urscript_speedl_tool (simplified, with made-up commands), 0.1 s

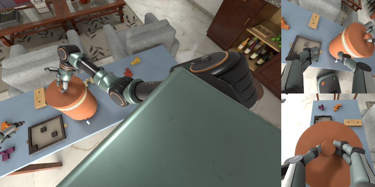R -443 576 345, -53 80 -29, -48 -1 88, 28, tips 0 -23 145, 12 21 146, -12 23 147. L -575 560 115, -10 75 66, 79 -33 51, 49, tips 0 34 145, 12 -33 146, -12 -33 146. Base. Camera 915, 0 88 47, 100 0 0

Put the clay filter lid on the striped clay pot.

right: speedl(in_tool([0.006, -0.001, -0.008, 0.00, 0.00, 0.00]), a=5)
right: rq_move(228)
right: set_thumb([0.000, -0.160, 0.070])
right: set_index([0.000, 0.130, 0.050])
right: set_middle([0.000, 0.140, 0.060])
left: speedl(in_tool([0.000, 0.000, 0.000, 0.00, 0.00, 0.00]), a=5)
left: rq_move(155)
left: set_thumb([0.000, 0.000, 0.000])
left: set_index([0.000, 0.000, 0.000])
left: set_middle([0.000, 0.000, 0.000])
set_base([0.000, 0.000, 0.00])
